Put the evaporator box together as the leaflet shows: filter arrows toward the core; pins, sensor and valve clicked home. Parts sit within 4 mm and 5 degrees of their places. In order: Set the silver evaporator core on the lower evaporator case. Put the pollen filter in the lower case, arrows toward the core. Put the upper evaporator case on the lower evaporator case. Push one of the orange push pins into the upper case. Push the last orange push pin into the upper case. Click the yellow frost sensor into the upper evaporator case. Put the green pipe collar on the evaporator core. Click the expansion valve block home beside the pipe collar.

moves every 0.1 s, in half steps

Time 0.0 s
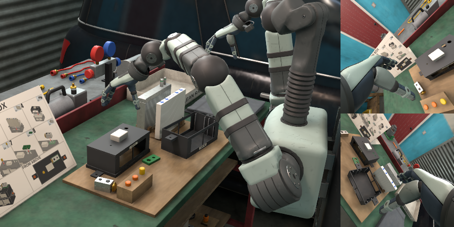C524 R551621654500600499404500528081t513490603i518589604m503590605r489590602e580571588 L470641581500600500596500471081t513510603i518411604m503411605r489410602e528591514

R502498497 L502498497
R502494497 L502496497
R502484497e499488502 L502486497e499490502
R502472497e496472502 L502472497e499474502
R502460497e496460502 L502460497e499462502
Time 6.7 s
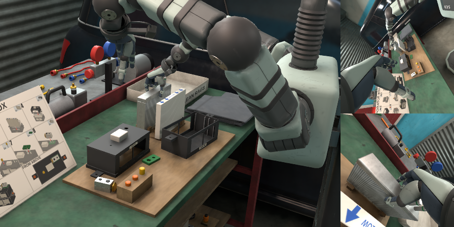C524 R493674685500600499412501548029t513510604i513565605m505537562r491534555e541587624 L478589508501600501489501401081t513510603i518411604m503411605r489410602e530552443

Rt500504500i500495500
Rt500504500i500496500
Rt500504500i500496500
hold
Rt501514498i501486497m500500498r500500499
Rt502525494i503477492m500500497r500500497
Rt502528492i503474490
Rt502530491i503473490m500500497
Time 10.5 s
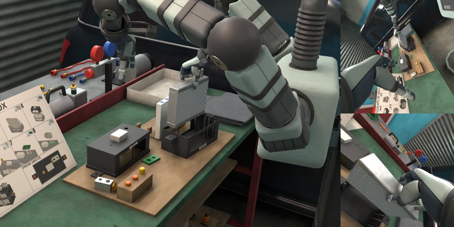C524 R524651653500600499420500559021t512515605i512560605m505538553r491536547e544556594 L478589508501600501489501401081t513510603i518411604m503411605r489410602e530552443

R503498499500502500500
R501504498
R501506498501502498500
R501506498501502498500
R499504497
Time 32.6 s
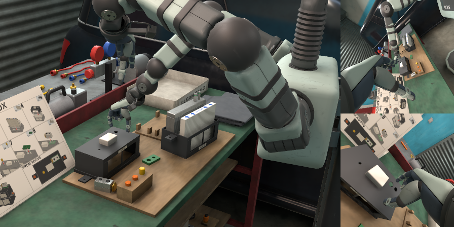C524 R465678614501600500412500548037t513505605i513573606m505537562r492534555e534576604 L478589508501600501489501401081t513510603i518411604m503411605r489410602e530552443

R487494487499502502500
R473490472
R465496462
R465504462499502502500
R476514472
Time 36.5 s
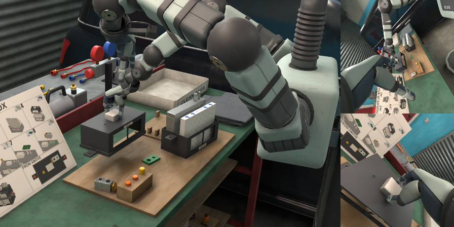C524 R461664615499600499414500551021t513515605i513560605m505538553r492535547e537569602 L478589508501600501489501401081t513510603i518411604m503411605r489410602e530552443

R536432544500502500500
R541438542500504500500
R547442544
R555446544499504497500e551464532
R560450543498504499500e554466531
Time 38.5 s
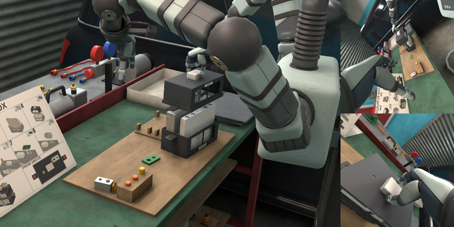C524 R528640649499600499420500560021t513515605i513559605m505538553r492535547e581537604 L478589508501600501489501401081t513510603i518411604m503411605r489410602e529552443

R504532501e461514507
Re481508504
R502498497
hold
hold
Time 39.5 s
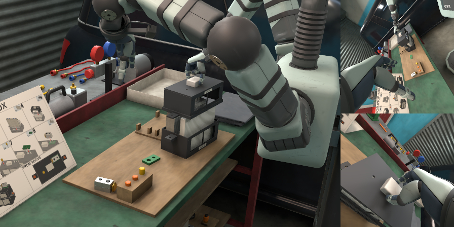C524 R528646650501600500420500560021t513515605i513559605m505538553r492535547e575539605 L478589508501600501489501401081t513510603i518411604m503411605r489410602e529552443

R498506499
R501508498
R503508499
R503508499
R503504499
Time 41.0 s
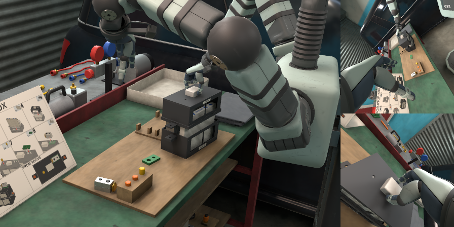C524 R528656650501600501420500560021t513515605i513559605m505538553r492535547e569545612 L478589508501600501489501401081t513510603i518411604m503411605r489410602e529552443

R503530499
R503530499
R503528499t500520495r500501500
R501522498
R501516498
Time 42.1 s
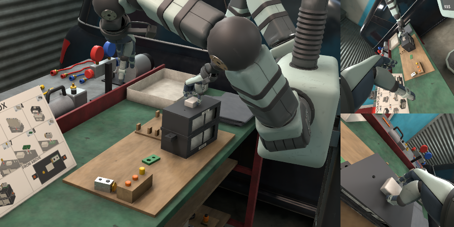C524 R528666650500600501420500560022t512514604i513560605m505538553r492536547e564552618 L478589508501600501489501401081t513510603i518411604m503411605r489410602e530552443

Rt500499500i500501500
R501498498
R503480499i500501500
R502458497t500499500
R496456488500496500500t500497500i500503500
R489470473500492500500t500495500i500507500m500499503r500499503
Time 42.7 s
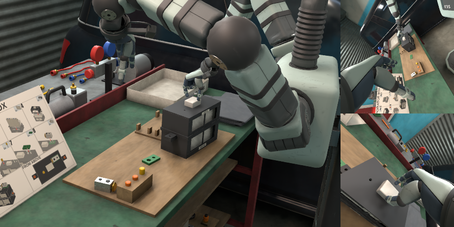C524 R527660649500600501419500559026t512512604i513562605m505538553r492536547e567547614 L478589508501600501489501401081t513510603i518411604m503411605r489410602e529552443

R474490449501484503500t500497500m500499506r500499504
R460504427498476503500t500499500m500499506r500499504
R453514413498472503500m500500505r500499505
R450520406498470503500t500501500m500500504
R450524406497470505500r500499503
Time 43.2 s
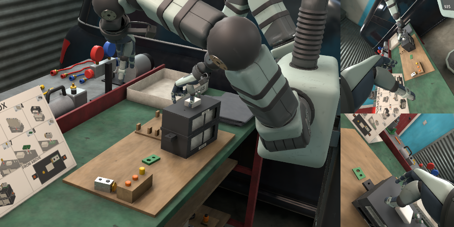C524 R517661629498600499409499540031t512509604i513568605m505537561r492534553e561547608 L478589508501600501489501401081t513510603i518411604m503411605r489410602e529552443

R450526406497470505500r500499502
R450526406496470502500
R451528409496470502500
R450530410495472504500
R452534410495472504500
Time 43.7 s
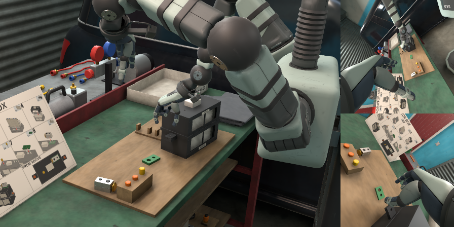C524 R503669604496600495401497514030t512510604i513568605m505537562r492533555e548554601 L478589508501600501489501401081t513510603i518411604m503411605r489410602e530552443

R452536410496470502500
R451538411496470502500
R453540413495472504500
R455544414495472504500
R454548418496472502500
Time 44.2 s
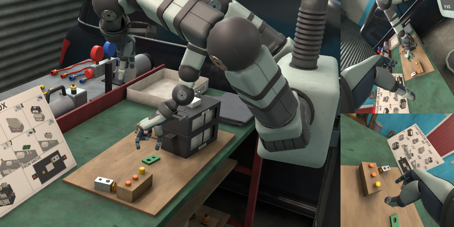C524 R490680579496599490401495487030t512510604i513568605m505537562r492533555e536567593 L478589508501600501489501401081t513510603i518411604m503411605r489410602e530552443

R458548423497476501500
R467542439497480501500
R479532457499486502500
R490516479499492502500
R501502496499498502500
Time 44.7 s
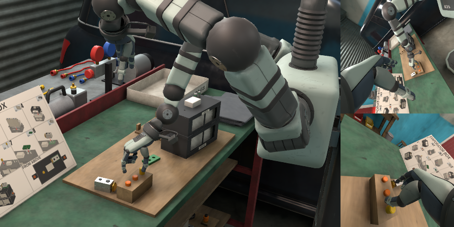C524 R482690564497599487404494472030t512510604i513568605m505537562r492533555e529578588 L478590508501600501489501401081t513510603i518411604m503411605r489410602e530552443

hold
hold
hold
hold
R504512501t500504500i500497500
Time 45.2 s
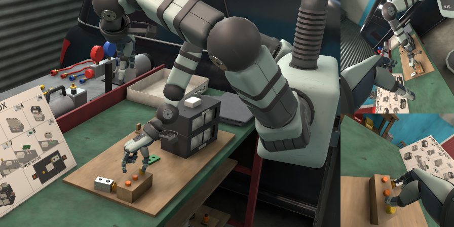C524 R482689564497599487404493472030t512510604i513568605m505537562r492533555e529578588 L478589508501600501489501401081t513510603i518411604m503411605r489410602e530552443

R509522501497502501500t500505500i500495500
R509526501i500495500
R503522502t500504500i500495500
R502514501t500504500i500495500
Rt500504500i500494500
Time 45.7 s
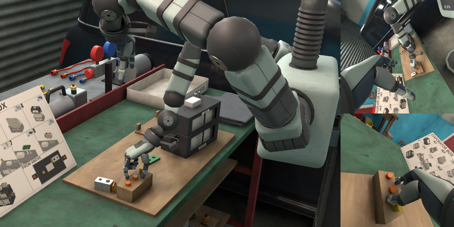C524 R483695564497599486404493473021t512515604i513562605m505537562r492533555e527583589 L478589508501600501489501401081t513510603i518411604m503411605r489410602e530552443

Rt500504500i500494500
Rt500504500i500494500
Rt500504500i500494500
Rt500505500i500494500
Rt500505500i500494500
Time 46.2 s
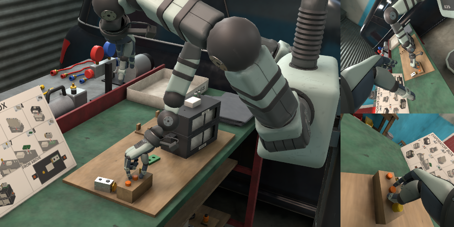C524 R483695564497599486404493473011t512521605i513553606m505537562r492533555e527583589 L478589508501600501489501401081t513510603i518411604m503411605r489410602e530552443

Rt500505500i501494500
Rt500503500i501495500
Rt501504499i501495498
Rt501509497i501491496m500500498r500500498
Ri501491496m500500497
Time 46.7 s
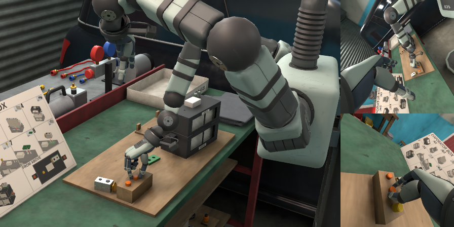C524 R483695564497599486404493473007t513523605i513549606m505537562r492533555e527583589 L478589508501600501489501401081t513510603i518411604m503411605r489410602e530552443

Rt501510497i502490497r500500497
Rt501510498m500500497
Rr500500498
Rm500500497r500500498
hold
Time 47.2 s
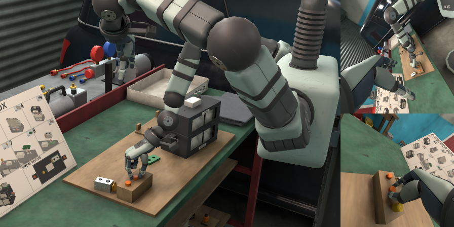C524 R483695564497599486404493473007t513524604i514549606m505537558r492533552e527583589 L478589508501600501489501401081t513510603i518411604m503411605r489410602e530552443

Rm500500497r500500498
hold
Rm500500498r500501498
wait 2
R503474502m500501499r500501499
R505446506
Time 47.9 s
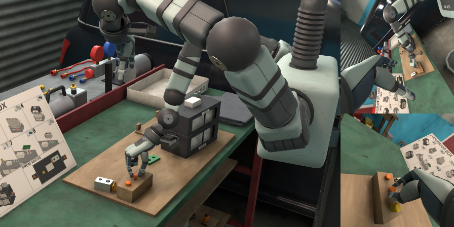C524 R483692565497599486404493473007t513524605i514549606m506537553r492535548e528582589 L478590508501600501489501401081t513510603i518411604m503411605r489410602e530552443

R512422515500504500500
R520408528500508500500
R528406541500510500500r500501499e549418506
R535414555500512500500
R540426566500514500500
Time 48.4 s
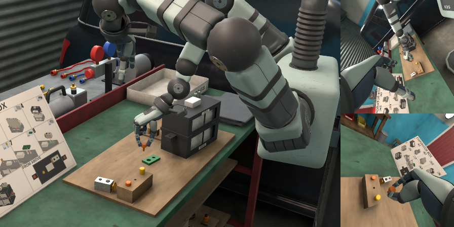C524 R489669575495599487402493481007t513524605i514549606m506538553r492536547e540561591 L478589508501600501489501401081t513510603i518411604m503411605r489410602e530552443

R547436573500516500500
R550446580500520500500
R552456584500520500500
R555464586500520500500
R557470587498522499500
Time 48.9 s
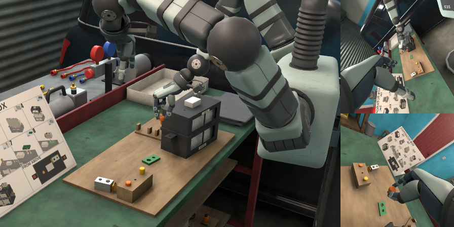C524 R500657595493599488400493497007t513524605i514549606m506538553r492536547e556548602 L478589508501600501489501401081t513510603i518411604m503411605r489410602e530552443

R556474589498522499500
R558478590500520500500
R558484590500522500500
R558488590501522498500
R558490590501522498500t502510498
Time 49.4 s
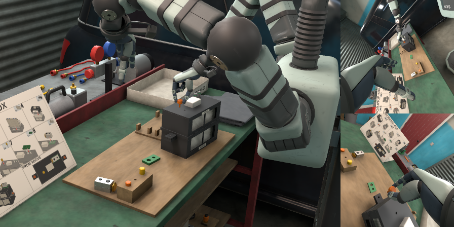C524 R517652621491599489402493519007t513524605i514549606m506538553r492536547e573544613 L478589508501600501489501401081t513510603i518411604m503411605r489410602e530552443

R558492590500522500500e537500520
R558494590500522500500e507502504
R558496590500522500500e483504496
R555498590503522499500e470510501
R558500590503522499500e480516515
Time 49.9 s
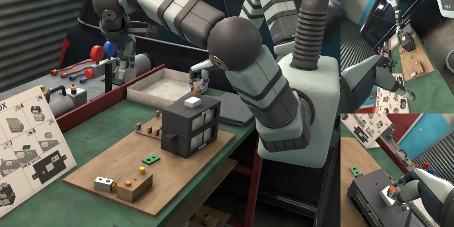C524 R531651646489599492408493539007t513524605i514549606m506538553r492536547e575545616 L478589508501600501489501401081t513510603i518411604m503411605r489410602e529552443

R558504590500522500500e505518532
R558512590500522500500e521522543
R557522587500520500500e524530550
R555534583500520500500
R545552569500518500500
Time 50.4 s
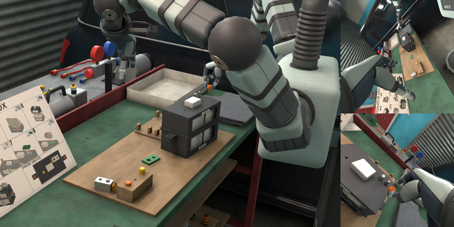C524 R545657670487599493417493556007t514524605i514549606m506538553r492536547e580552628 L478589508500600501489501401081t513510603i518411604m503411605r489410602e530552443

R533568554502514501500
R521582533503508499500
R510588514
R504574501500502500500
R504552498
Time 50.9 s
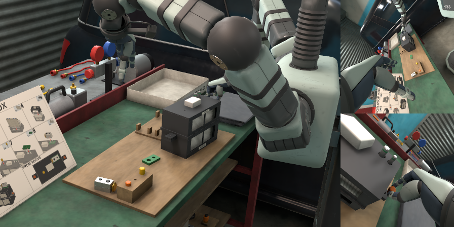C524 R549678677487599494421493561007t514524605i514549606m506538553r492536547e582569642 L478589509501600501489501401081t513510603i518411604m503411605r489410602e529552443

R502526497
hold
R499498497
hold
hold
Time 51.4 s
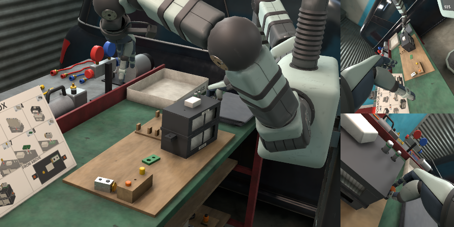C524 R549680676487599494421493561007t514524605i514549606m506538553r492536547e583572644 L478589508501600501489501401081t513510603i518411604m503411605r489410602e530552443

R498502499
R497506501499500497500
R496506502
R493506503499498497500
R497508501
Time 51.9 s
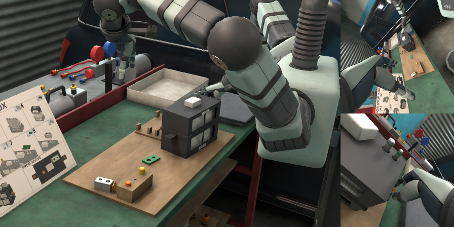C524 R547682677489599494420495560007t514524605i514549606m506538553r492536547e581573645 L478589508501600501489501401081t513510603i518411604m503411605r489410602e530552443

R501510498
R502510497
R501510498
R501496498
hold
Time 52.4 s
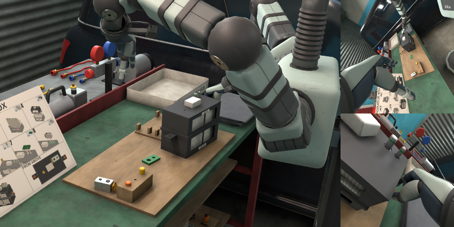C524 R548683677489599493420495560007t514524605i514549606m506538553r492536547e581574645 L478589508501600501489501401081t513510603i518411604m503411605r489410602e529552443

hold
R501496498
hold
hold
Rt501515496i501486495
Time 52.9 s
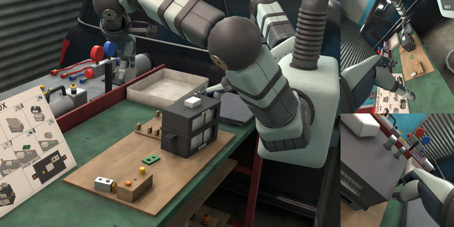C524 R548684677489599493420495560007t514524605i514549606m506538553r492536547e581574645 L478589509501600501489501401081t513510603i518411604m503411605r489410602e530552443

Rt502522492i503479491r500500501
Rt502524491i504478490
R502502497t503525490i505477489
R502504497r500500499
R502508497t502524491
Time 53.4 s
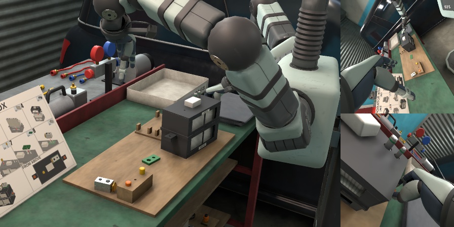C524 R548684677489599494420495560006t514525605i513549606m506538553r492536547e581574645 L478589508501600501489501401081t513510603i518411604m503411605r489410602e530552443

R503510499
R503512499
R504514498
R504516498
R506516499
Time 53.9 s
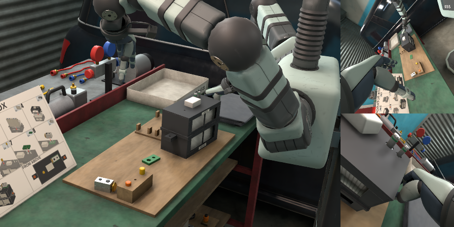C524 R547685677488599494420494560006t514525605i513548606m506538553r492536547e581576646 L478589508501600501489501401081t513510603i518411604m503411605r489410602e529552443

hold
hold
R504510498
hold
R504506498
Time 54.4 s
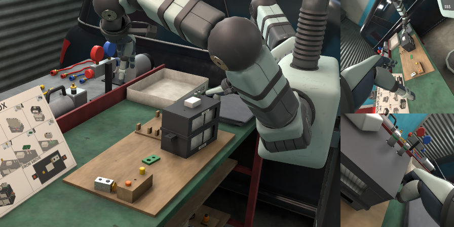C524 R548686677489599494420494560006t513525605i513549606m506538553r492536547e581577646 L478589508501600501489501401081t513510603i518411604m503411605r489410602e529552443

R504504498t501523492i504477490
R503500499
R501496498
R501494498t502522492i504478490
hold
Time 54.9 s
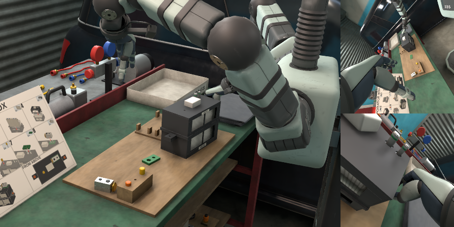C524 R548686677489599493420495560006t513524605i513548606m506538553r492536547e581576646 L478589509501600501489501401081t513510603i518411604m503411605r489410602e529552443

hold
Rt501519494i503482493
Rt500508498i501492497
Rt500499500i499500500
R501494496i497500500
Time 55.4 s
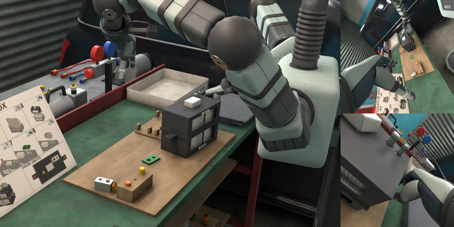C524 R548685677489599493420495560009t512522605i514550606m506538553r492536547e581576646 L478589509501600501489501401081t513510603i518411604m503411605r489410602e530552443

R502472497t501499500i499501500
R501446496
R497420491500496500500t500498500i499502499
R493406481500492500500t500496500i499507499m500501503r500499504
R487404469500488500500t500493499i499510499m500499506r500497505
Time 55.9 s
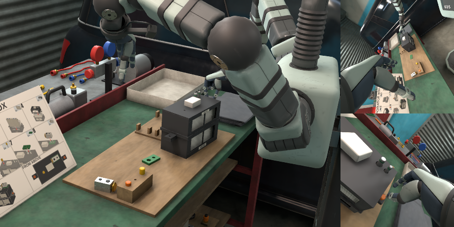C524 R546667675489599493418495557014t512520605i513554605m506538555r492535549e580563638 L478589508501600501489501401081t513510603i518411604m503411605r489410602e530552443

R479410457500482500500t500494500i500510500m500499504r500498506
R467428441500474500500t500497500i500506500m500499505r500499505
R459448429500466500500m500499503
R451474419500462500500t500501500m500500504r500500502
R450494413500460500500
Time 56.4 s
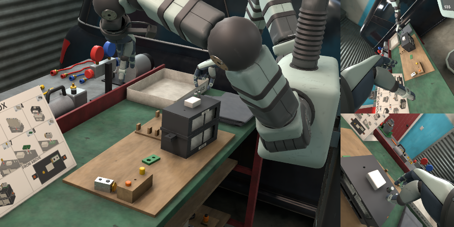C524 R536653657492599491405495531021t512516605i513562605m506536562r492534555e577550625 L478589508501600501489501401081t513510603i518411604m503411605r489410602e529552443

R450508410500458500500t500501500r500500501
R449512412499458502500
R449516412499458502500
R448516409500458500500
R448518409500458500500
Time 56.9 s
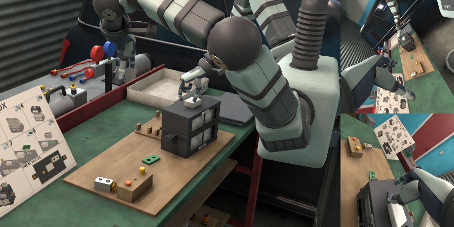C524 R522657632496599488400495492020t513517605i513562605m506537562r492534555e567551620 L478589508501600501489501401081t513510603i518411604m503411605r489410602e530552443

R450520410500458500500
R449520412499458502500
R449520412499458502500
R450522413500458500500
R450524413500460500500
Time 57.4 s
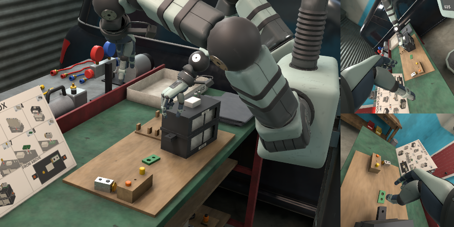C524 R508664608501599487411495454020t513517605i513562605m506537562r492534555e553557614 L478589508501600501489501401081t513510603i518411604m503411605r489410602e530552443

R450526413499460502500
R450528413499460502500
R450530413500460500500
R450532413502460501500
R452534417499460502500
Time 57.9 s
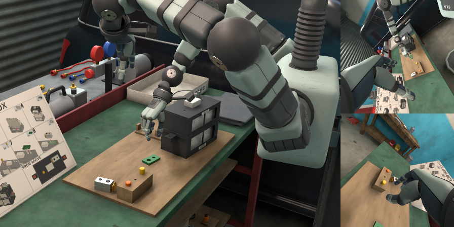C524 R494672585505599488435494425020t513517605i513562605m506537562r492534555e539567604 L478589508501600501489501401081t513510603i518411604m503411605r489410602e530552443

R452536417499462502500
R452540417500462500500
R453542420500462500500
R456544422499464502500
R460544427499466502500
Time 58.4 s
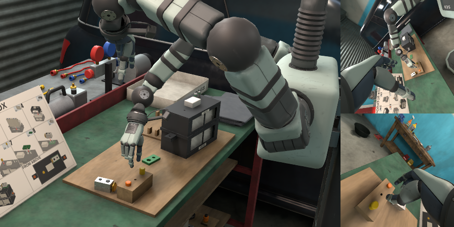C524 R481684563509599489465493407020t513517605i513562605m506537562r492534555e528585595 L478589508501600501489501401081t513510603i518411604m503411605r489410602e530552443

R469538443499472502500
R480528462499482502500
R491514482501492503500
hold
R503498502500500500500
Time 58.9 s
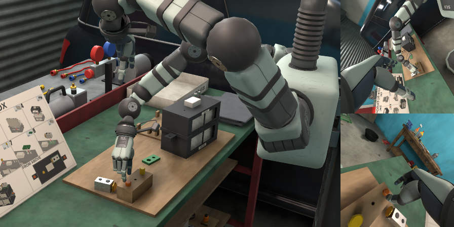C524 R477689555509599491476493403020t513517605i513562605m506537562r492534555e525597591 L478589508501600501489501401081t513510603i518411604m503411605r489410602e530552443

R503498502
hold
R502500501t500503500i500498500
R506510502t500506500i500495500
R509522504i500495500
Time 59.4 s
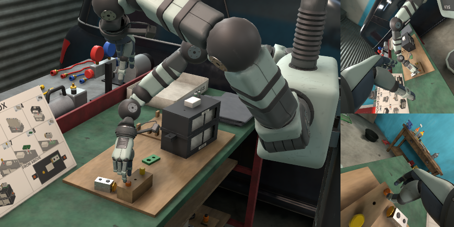C524 R478691555509599490476493403015t513520605i513559605m506537562r492534555e525598591 L478589508501600501489501401081t513510603i518411604m503411605r489410602e530552443

R509526504497500501500t500505500i500495500
R506524502t500505500i500495500
R502514501t500505500i500495500
Rt500505500i500495500
R503498499t500500499i501494500
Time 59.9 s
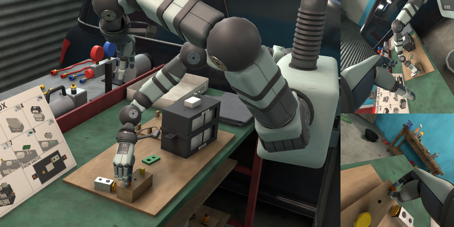C524 R478695556509599489476492403007t513525605i513553606m506537562r492534555e525603592 L478589508501600501489501401081t513510603i518411604m503411605r489410602e530552443

Rt500504499i501496499
Rt500509497i501493497m500500498r500500498
Rt501511497i501493497m500500497
Rt501511497i501492497r500500497
Rm500500497
Rr500500498
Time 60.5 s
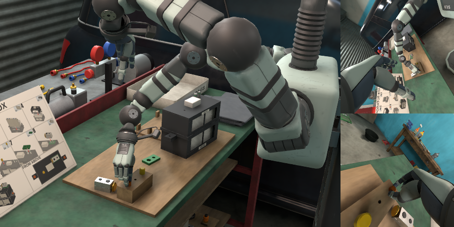C524 R478695556509599489476492403006t513526604i513551605m506537559r492534552e524602592 L478589508501600501489501401081t513510603i518411604m503411605r489410602e530552443

Rm500500497r500500498
hold
Rm500500497r500500498
R503494502
R503476502m500500498r500501498
R505456503m500500498r500501498
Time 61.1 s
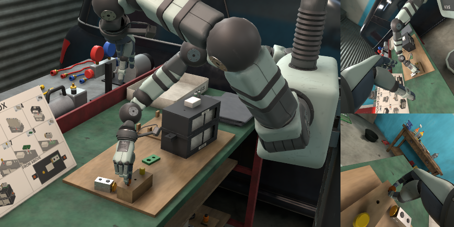C524 R478692556509599489476492403006t513526604i513552605m506537555r492534549e525600592 L478589508501600501489501401081t513510603i518411604m503411605r489410602e530552443

R510444514500494500500
R519444530500484500500
R530452556500472500500m500501499r500501499
R539460577501462498500
R543468590501456498500
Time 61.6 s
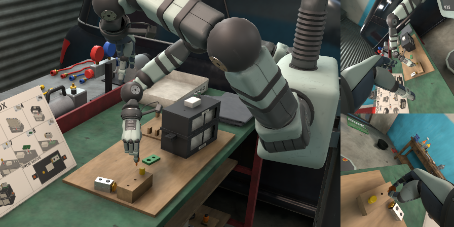C524 R483680567511599492495492400006t513526604i513552605m506538553r492535547e527592597 L478589508501600501489501401081t513510603i518411604m503411605r489410602e530552443

R546478592500454500500
R548486593498454499500
R548490593501454498500
R548494593501454498500e519528554
R549496591501452498500e518528551
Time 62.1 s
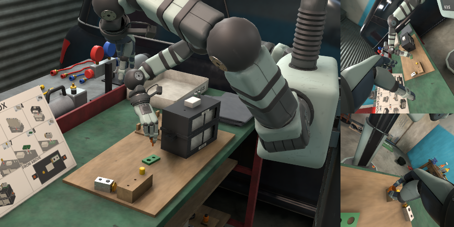C524 R496676595513599497541492409006t513526604i513552605m506538553r492536547e531596611 L478589508501600501489501401081t513510603i518411604m503411605r489410602e530552443

R551500592499452497500
R549504591501454498500
R549510589500456500500e515516525
R545512584500456500500e511514520
R536512565501464498500e507516512
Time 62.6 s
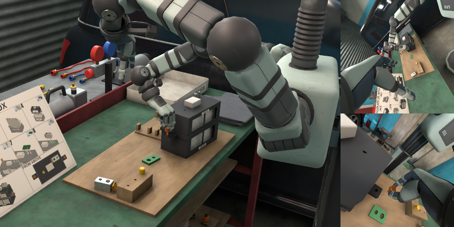C524 R508679619513599503574492434006t513526604i513552605m506538553r492536547e535602620 L478589508501600501489501401081t513510603i518411604m503411605r489410602e530552443

R527512545501476498500e502506504
R516506523501488498500e500500500
R507500504502496501500e500500500
hold
hold
